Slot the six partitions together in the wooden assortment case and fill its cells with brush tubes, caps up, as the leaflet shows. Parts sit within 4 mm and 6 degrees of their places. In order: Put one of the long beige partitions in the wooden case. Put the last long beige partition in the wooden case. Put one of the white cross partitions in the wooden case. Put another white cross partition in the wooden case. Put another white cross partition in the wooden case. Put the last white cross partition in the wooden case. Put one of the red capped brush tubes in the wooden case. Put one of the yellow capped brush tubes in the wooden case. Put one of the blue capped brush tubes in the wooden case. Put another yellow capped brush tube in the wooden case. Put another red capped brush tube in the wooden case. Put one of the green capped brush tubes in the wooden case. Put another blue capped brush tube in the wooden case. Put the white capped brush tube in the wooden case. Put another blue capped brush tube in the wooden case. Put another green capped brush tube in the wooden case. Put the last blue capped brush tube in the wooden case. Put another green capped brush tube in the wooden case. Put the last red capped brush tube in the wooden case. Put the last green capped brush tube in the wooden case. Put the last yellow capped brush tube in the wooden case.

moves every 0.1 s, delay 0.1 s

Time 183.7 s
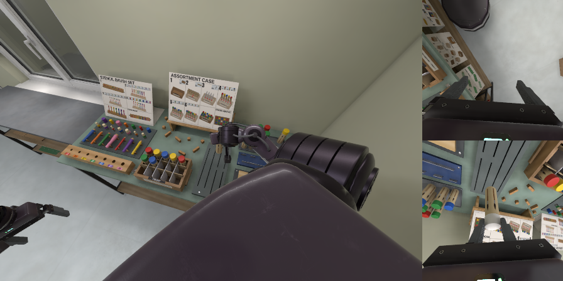C554 R505643353488583555402500479035e581614277 L361645261500600500425500434110e381548195 E459554

R448500490500492500500
R448500490500492501500
R448500490500492501500
R448499490500491501500
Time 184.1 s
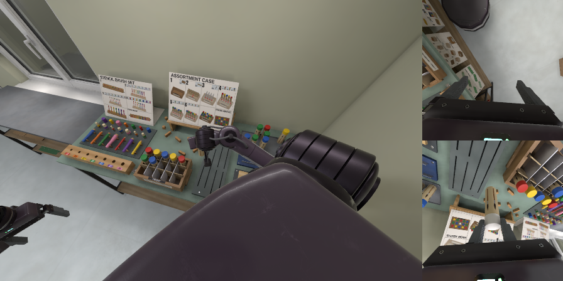C554 R481643349482583553406500467035e570616292 L362645260500600500425500434110e381548194 E459554

R448499490500491501500
R448500490500492501500
R448500490499493501500
R448499490499494501500
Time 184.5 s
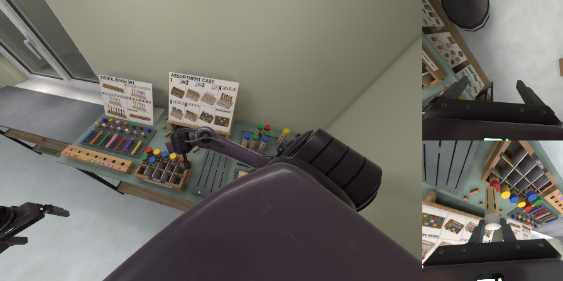C554 R461644345476582551410501457035e558617301 L362645260500600500425500434110e381548194 E459554

R449499489500494500500
R457499491
R467499493500498501500
R479499496
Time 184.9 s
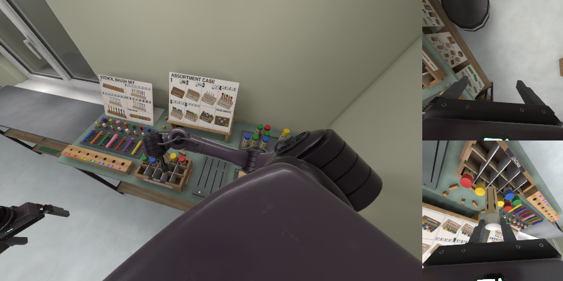C554 R439644341473583549413501451035e541616307 L362645260500600500425500434110e382548194 E459554

R490499497
R497499498
hold
hold
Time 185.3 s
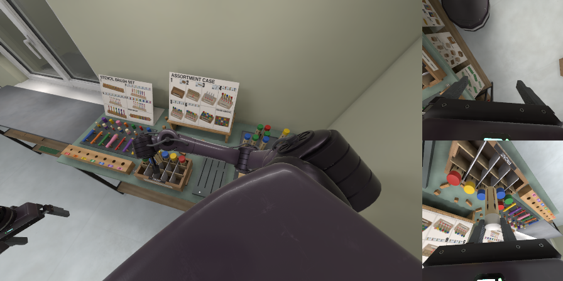C554 R432644340472583549414500450035e535615309 L362645260500600500425500434110e382548194 E459554

hold
hold
R502499500
R503499501
hold
